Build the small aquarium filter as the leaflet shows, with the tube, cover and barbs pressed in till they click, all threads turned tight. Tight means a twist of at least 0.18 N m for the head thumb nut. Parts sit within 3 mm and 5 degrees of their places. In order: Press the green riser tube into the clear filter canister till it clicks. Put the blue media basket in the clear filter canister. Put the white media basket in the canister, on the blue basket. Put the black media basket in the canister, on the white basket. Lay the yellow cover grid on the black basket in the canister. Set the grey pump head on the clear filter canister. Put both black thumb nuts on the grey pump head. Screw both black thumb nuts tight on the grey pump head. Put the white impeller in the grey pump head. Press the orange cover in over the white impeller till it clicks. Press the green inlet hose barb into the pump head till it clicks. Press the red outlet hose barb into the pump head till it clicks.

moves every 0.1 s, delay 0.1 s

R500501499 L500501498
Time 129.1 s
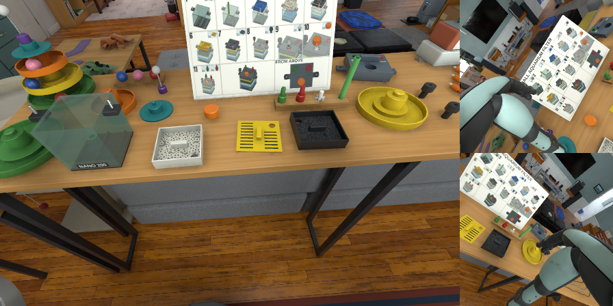C550 R550514289500600500526500597080t513490603i518589604m503590605e606501236 L474510349500600500474500403081t513510603i518411604m503411605e417514300 E515540

R500498498 L500498498
R499493497e498489495 L499492497e501487495
R499486496501500500500e497481491 L499485496501500500500e499478491
R499480495e497476490 L499478495e500473490
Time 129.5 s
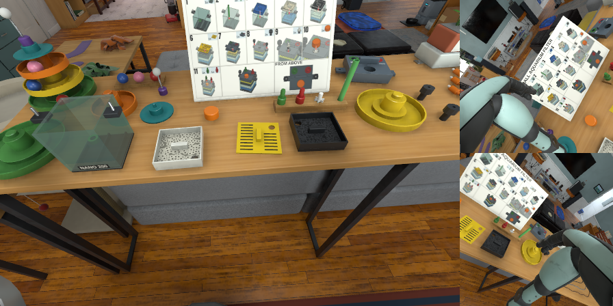C549 R551514290500600500526500597080t513490603i518589604m503590605e606500234 L474510350500600500474500403081t513510603i518411604m503411605e417513299 E515540

R500477496e495474491 L499476496e504472492
R500475498e494473492 L500474498e506472492
R500479500e495476494 L500479500e505475494
R500482501e496478495 L501483500e504478495
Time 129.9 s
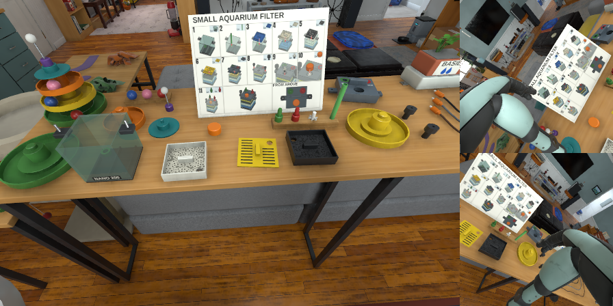C547 R552514295500600500526500597080t513490603i518589604m503590605e605500237 L476509356500600500474500403081t513510603i518411604m503411605e420512302 E515540

R500483500e497479496 L501484500e503479496
R500481499e497478496 L500481499e503478496
R500480499e497477495 L499480498e503477495
R500482498e497478496 L500482498e503478496
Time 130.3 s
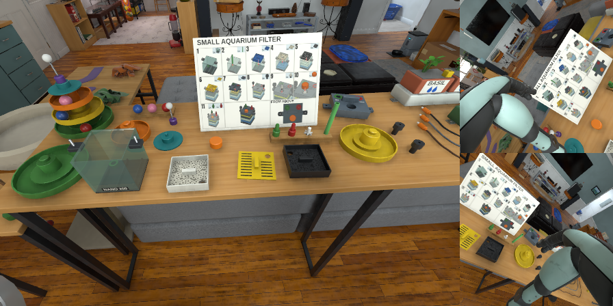C545 R554515300500600500526500597080t513490603i518589604m503590605e605501239 L477511360500600500474500403081t513510603i518411604m503411605e421512304 E515540

R500482499e497478496 L500482499e505479497
R501482500e497478497 L500482501e505479497
R501482501e497478497 L500483501e504479497
R500482501e497478497 L500483500e504479497
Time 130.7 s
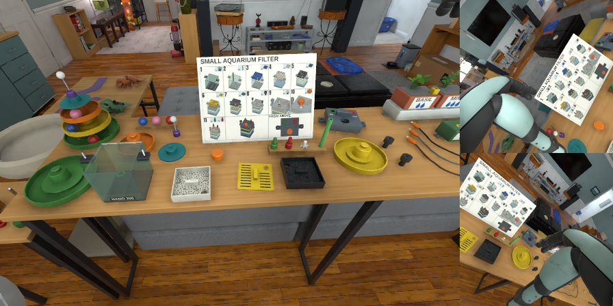C543 R555517305500600500526500597080t513490603i518589604m503590605e606501241 L479513365500600500474500403081t513510603i518411604m503411605e424513307 E515540

R500485499e498480498 L500485499e503481498
R500489499e500482499 L500489499500500500500e501483499
R500495500500500500500e500488499 L500495499e501489500
hold
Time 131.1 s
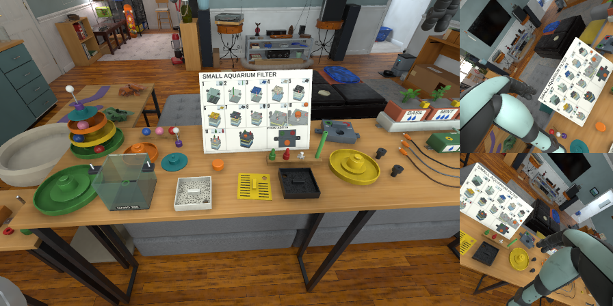C542 R556520308500600500526500597080t513490603i518589604m503590605e606502243 L480516368500600500474500403081t513510603i518411604m503411605e424515309 E515540

hold
R500500499
hold
L500499498
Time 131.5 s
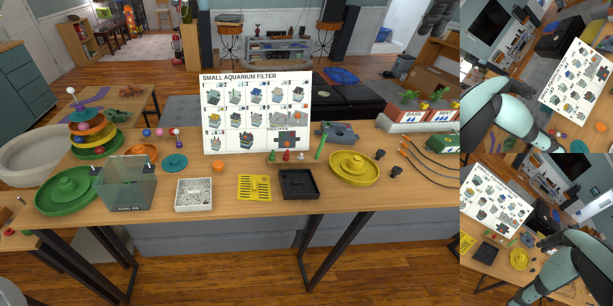C542 R556520308500600500526500597080t513490603i518589604m503590605e606502242 L479516368500600500474500403081t513510603i518411604m503411605e424515309 E515540

E491499
E467497
E434494
E402491
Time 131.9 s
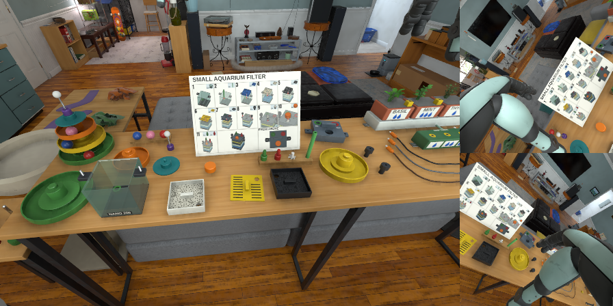C541 R546520314500600500514500599080t513490603i518589604m503590605e604503255 L463516365500600500486500401081t513510603i518411604m503411605e415515299 E508539

E378488
E366487
E369487
E386489
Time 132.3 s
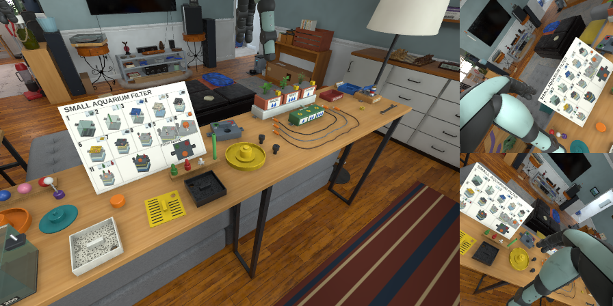C538 R493521325500600500460500592080t513490603i518589604m503590605e573504305 L396518325500600500540500408081t513510603i518411604m503411605e389516244 E477536

E417492
E452495
hold
hold
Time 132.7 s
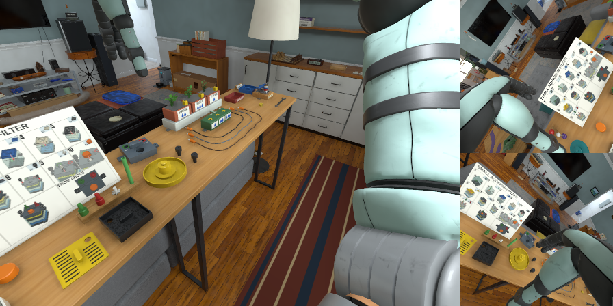C536 R466522319500600500436500577080t513490603i518589604m503590605e548505323 L372518291500600500564500423081t513510603i518411604m503411605e389517212 E460534

hold
hold
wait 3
R500502498498500501500
R498504496495500502500
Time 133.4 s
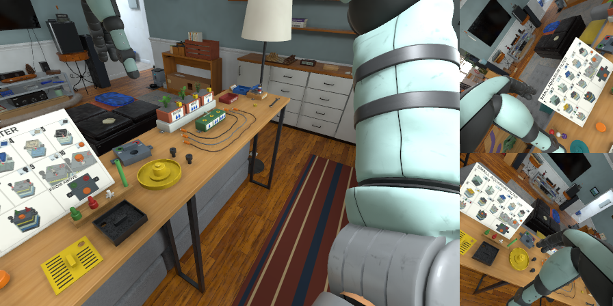C536 R465522318500600500435500576080t513490603i518589604m503590605e547505323 L372518290500600500565500424081t513510603i518411604m503411605e389517211 E460534

R497507493492500503500e500502502
R495510489487500505500e502503503
R492511485482501508500e503507506
R491512481477502509500e503509507
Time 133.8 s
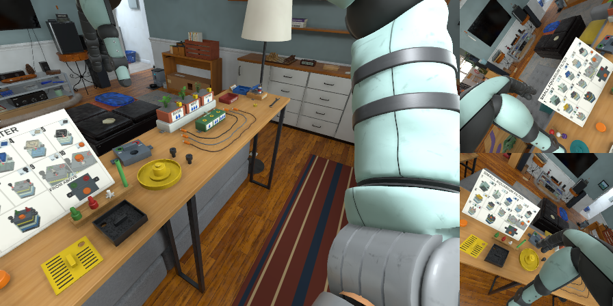C536 R462526314494598484435508576080t513490603i518589604m503590605e548507325 L372519290500600500565500424081t513510603i518411604m503411605e389517211 E460534

R490510477472504510500e504511508
R489506473466506511500e505513509
R489501470459509511500e506515510
R490494471452512510500e507516510
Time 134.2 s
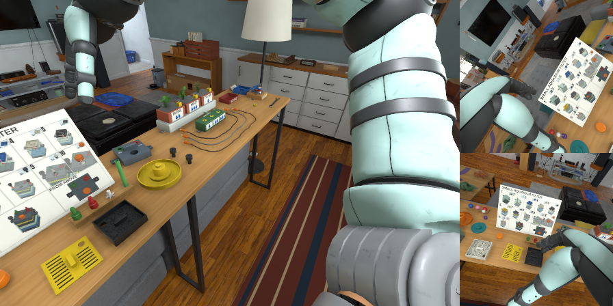C536 R456528302477579443438533571080t513490603i518589604m503590605e550513329 L372518290500600500565500424081t513510603i518411604m503411605e389517211 E460534

R490484474446515508500e509517510
R490476481440518505500e509518510
R491470493435520502500e511519509
R491466508430522499500e512520508
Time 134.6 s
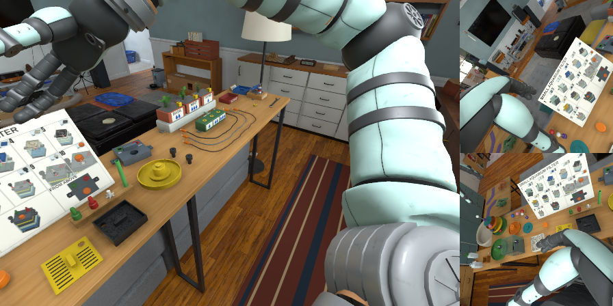C536 R451518292452510413447576537080t513490603i518589604m503590605e555521333 L372519290500600500565500424081t513510603i518411604m503411605e389517211 E460534

R491467525425523495500e513520507
R493474542422524492500
R495487557420524489500
R498503567418523488500
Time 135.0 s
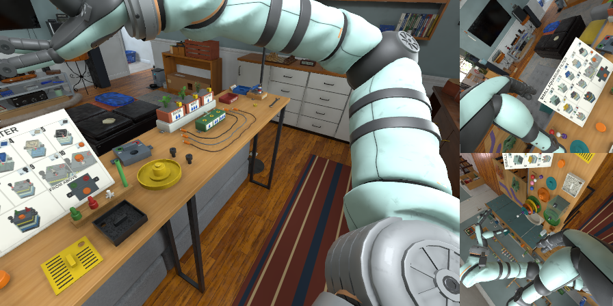C536 R446502308425441471455579457080t513490603i518589604m503590605e562529335 L372518290500600500565500424081t513510603i518411604m503411605e389517211 E460534

R503521571419524488500
R509540569420524488500
R515555562423525489500
R521566552426527489500
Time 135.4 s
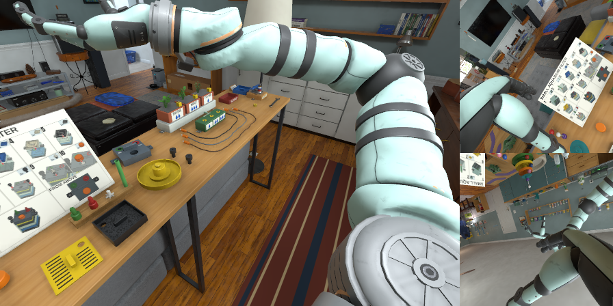C536 R447515342422480560439503421080t513490603i518589604m503590605e569536335 L372518290500600500565500424081t513510603i518411604m503411605e389517211 E460534

R527573538431527489500e514510497
R532575524437528489500e512509497
R535571511443528489500e511506496
R536565501450527488500e511504496
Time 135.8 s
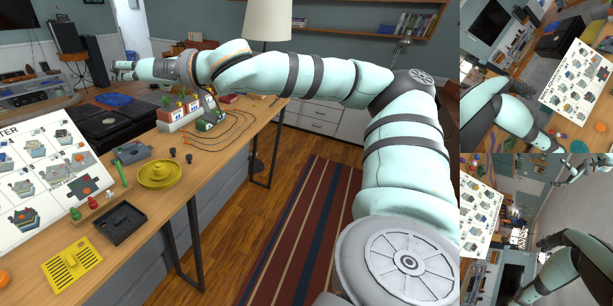C536 R461549357455561565412458478080t513490603i518589604m503590605e575540334 L372518290500600500565500424081t513510603i518411604m503411605e389517211 E460534

R536557493457525488500e507505497
R534547488463523489500e507504497
R530539486470520489500e506501497
R526530486476516490500e503501498
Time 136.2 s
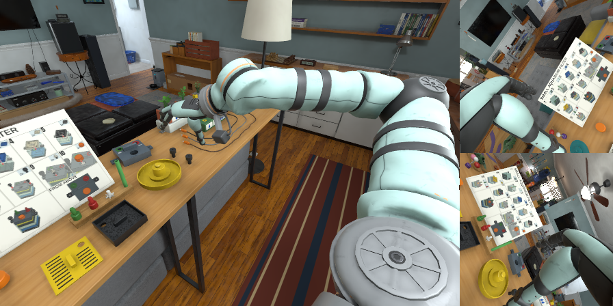C536 R477574353486596525409477534080t513490603i518589604m503590605e579542332 L372518290500600500565500424081t513510603i518411604m503411605e389517211 E460534

R521522487481513492500e502503499
R515515490487510494500
R509509493493506496500
R504504496497502498500
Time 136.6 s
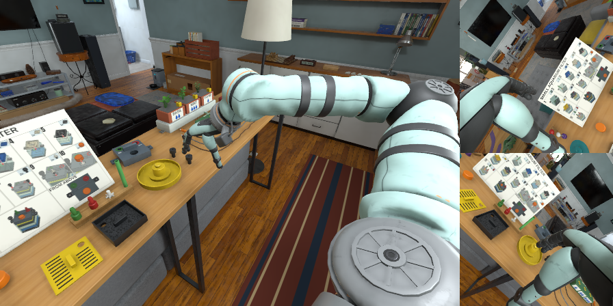C536 R486583348499600501415498553080t513490603i518589604m503590605e580542331 L372518290500600500565500424081t513510603i518411604m503411605e389517211 E460534

hold
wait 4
R500501498
hold
hold
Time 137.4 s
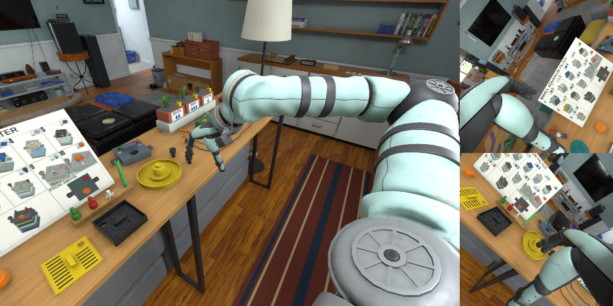C536 R486584347500600500416500554080t513490603i518589604m503590605e580542331 L372518290500600500565500424081t513510603i519411604m504411605e389517211 E460534

hold
hold
Li501500500
Lm501500500
Li502500500m502500500
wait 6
Ri501500500
Rm501500500
Ri502500500m502500500
hold
hold
hold
hold
hold
E512506
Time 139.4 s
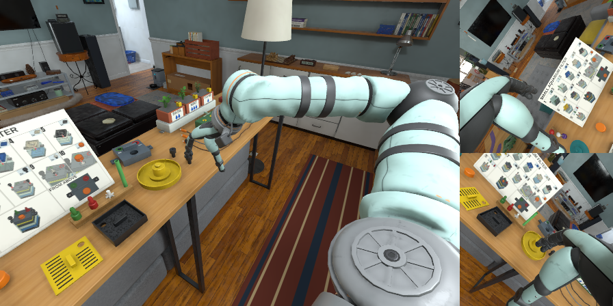C536 R486584347500600500416500554080t513490603i520589604m505590605e580542331 L372518290500600500565500424081t513510603i520411604m505411605e389517211 E460534

E538519
E571536
E599550
E614557
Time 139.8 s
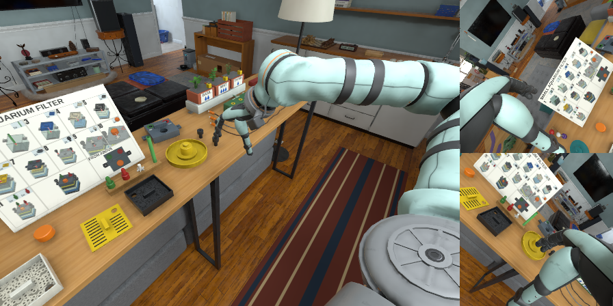C544 R517581347500600500432500573080t513490603i520589604m505590605e604539308 L392515321500600500544500410081t513510603i520411604m505411605e388514239 E474542

E611555
E590545
E556528
hold
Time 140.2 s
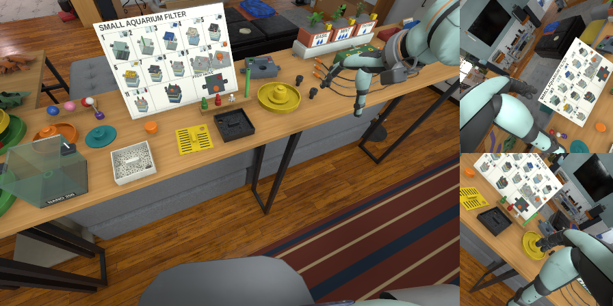C556 R564576332500600500468500595080t513490603i520589604m505590605e628534260 L439511358500600500504500400081t513510603i520411604m505411605e403510285 E498553

hold
hold
hold
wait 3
B501498500
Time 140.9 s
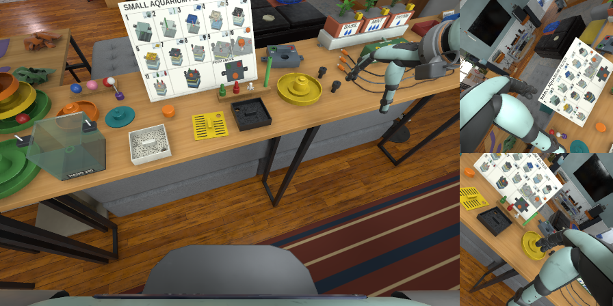C557 R568575330500600500471500596080t513490603i520589604m505590605e629534256 L443510360500600500500500400081t513510603i520411604m505411605e405509288 E500554

B502495501
B503491502
B505487502
R503501499500500500500 B507483502
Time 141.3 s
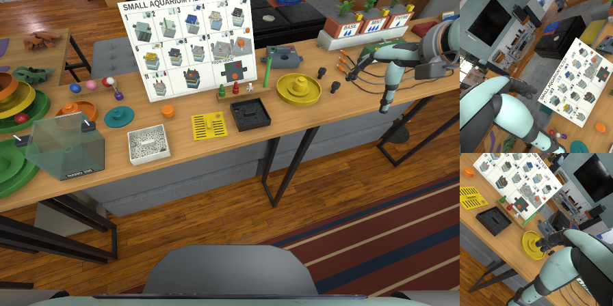C557 R568575330500600500471500596080t513490603i520589604m505590605e631534257 L443510360500600500500500400081t513510603i520411604m505411605e407509289 E500554

B508480503
B509476504
B511473505
B512470505
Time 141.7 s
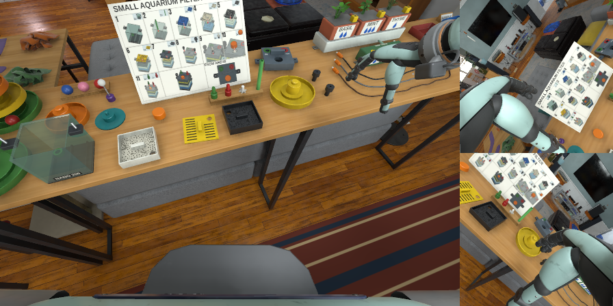C557 R568575330500600500471500596080t513490603i520589604m505590605e631534257 L443510360500600500500500400081t513510603i520411604m505411605e407509289 E500554

B513466505
B514463506
B516460506
B517457507
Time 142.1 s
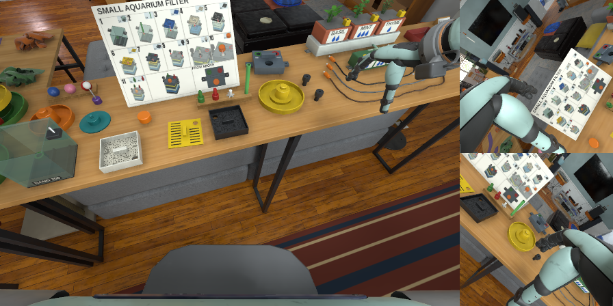C557 R568575330500600500471500596080t513490603i520589604m505590605e632534258 L443510360500600500500500400081t513510603i520411604m505411605e408509290 E500554

B518454508
B519451508
B520448508
B521446508
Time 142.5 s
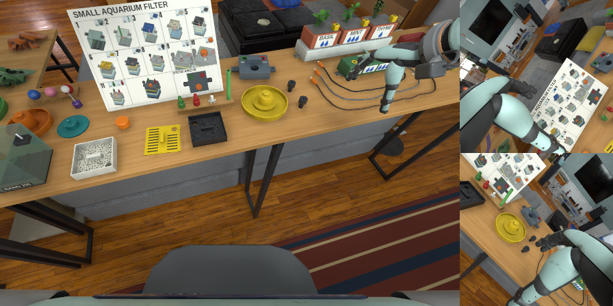C557 R568575330500600500471500596080t513490603i520589604m505590605e632534258 L443510360500600500500500400081t513510603i520411604m505411605e408509289 E500554

B522444509
B523442509
B524440510
B525438510
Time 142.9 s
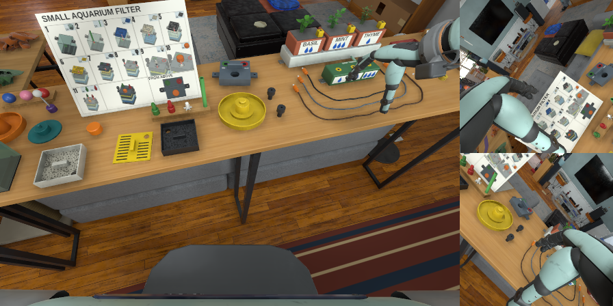C557 R568575330500600500471500596080t513490603i520589604m505590605e632534258 L443510360500600500500500400081t513510603i520411604m505411605e409509290 E500554

B525437510
B525436510
B526434511
R499501498 B527433511
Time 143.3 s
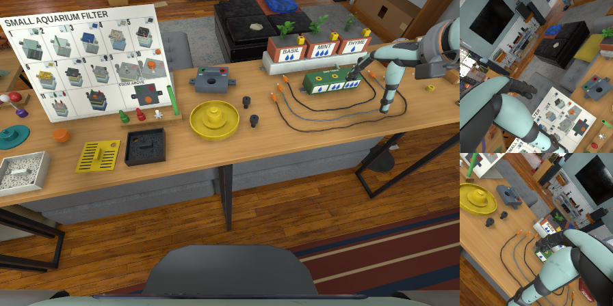C557 R568575329500600500471500596080t513490603i520589604m505590605e633534258 L443510360500600500500500400081t513510603i520411604m505411605e409509289 E500554

B527432511
B527432511
B527431511
B527431511
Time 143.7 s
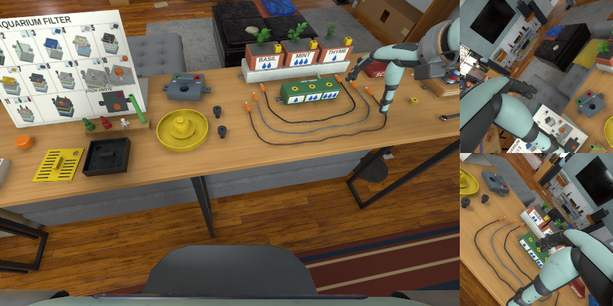C557 R567575329500600500471500596080t513490603i520589604m505590605e633534258 L443510360500600500500500400081t513510603i520411604m505411605e409509290 E500554

B527431511
B528431511
B528432511
B527433511
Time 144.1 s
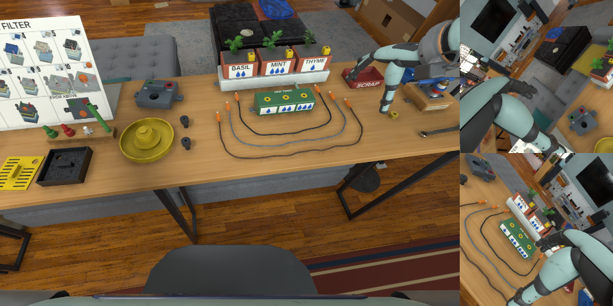C557 R567575329500600500471500596080t513490603i520589604m505590605e632534259 L443510360500600500500500400081t513510603i520411604m505411605e408509290 E500554

B526432511
B526434511
B525435511
B524437510
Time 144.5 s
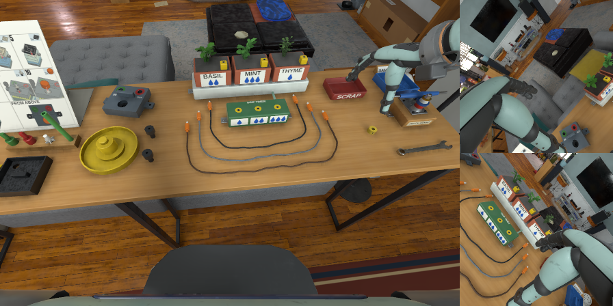C557 R568575328500600500471501596080t513490603i520589604m505590605e635533254 L444511359500600500500500400081t513510603i520411604m505411605e410508286 E500554

B524439509
B523440509
B522441509
B522443508
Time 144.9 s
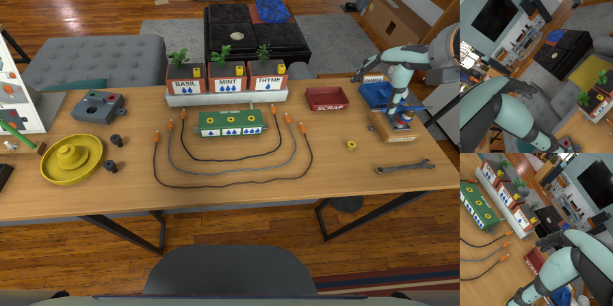C558 R569575325500600500471500596080t513490603i520589604m505590605e634531248 L445510356500600500500500400081t513510603i520411604m505411605e408507282 E500554

B522446508
B521449509
L492500492 B520451509
L496500494 B519454508
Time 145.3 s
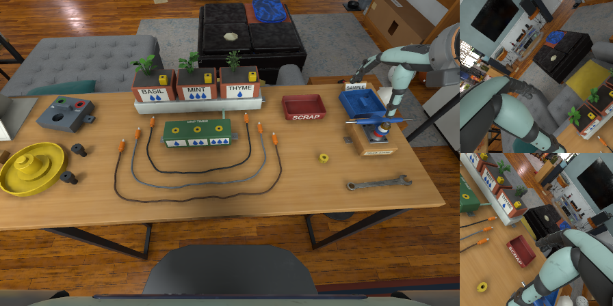C558 R567575323500600500471500596080t513490603i520589604m505590605e631531247 L443509354500600500500500400081t513510603i520411604m505411605e403507279 E500554

B517457507
B516459506
B515462505
B514466505
